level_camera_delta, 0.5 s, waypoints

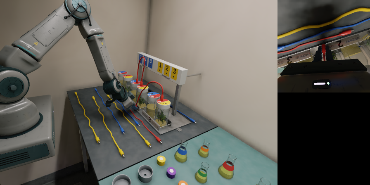R 3 461 764, 51 74 44, -44 -22 87, 12. Base. Camera 495, 3 43 90, 100 -6 0

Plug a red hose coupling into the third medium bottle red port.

R493443476497501499488 B500500500
